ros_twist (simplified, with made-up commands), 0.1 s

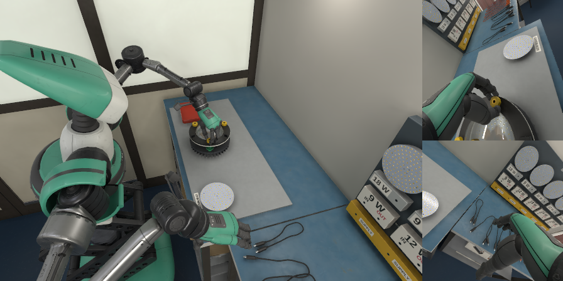R 387 -391 1017, 0 0 -100, 100 0 0, 96, tips 15 -12 123, 21 106 124, 4 106 125, -13 107 122, -28 104 102. L 492 103 904, 0 1 -100, -48 88 1, 18, tips 15 -31 124, 24 -64 125, 6 -64 126, -10 -40 60, -21 -40 54. Base. Camera 296 -664 1605, 19 72 -67, 96 -27 -1

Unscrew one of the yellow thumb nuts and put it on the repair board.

right_twist: {linear: {x: 0.000, y: 0.000, z: 0.000}, angular: {x: 0.00, y: 0.00, z: 0.00}}
right_gripper: {position: 0.096}
right_thumb: {thumb_x: 0.000, thumb_y: 0.000, thumb_z: 0.000}
right_index: {index_x: 0.000, index_y: 0.000, index_z: 0.000}
right_middle: {middle_x: 0.000, middle_y: 0.000, middle_z: 0.000}
right_ring: {ring_x: 0.000, ring_y: 0.000, ring_z: 0.000}
right_little: {little_x: 0.000, little_y: 0.000, little_z: 0.000}
left_twist: {linear: {x: -0.003, y: -0.001, z: -0.008}, angular: {x: 0.00, y: -0.06, z: 1.45}}
left_gripper: {position: 0.003}
left_thumb: {thumb_x: 0.000, thumb_y: 0.000, thumb_z: 0.000}
left_index: {index_x: 0.000, index_y: 0.000, index_z: 0.000}
left_middle: {middle_x: 0.000, middle_y: 0.000, middle_z: 0.000}
left_ring: {ring_x: 0.001, ring_y: -0.010, ring_z: -0.015}
left_little: {little_x: 0.001, little_y: -0.005, little_z: -0.014}
cmd_vel: {linear: {x: 0.000, y: 0.000}, angular: {z: 0.00}}
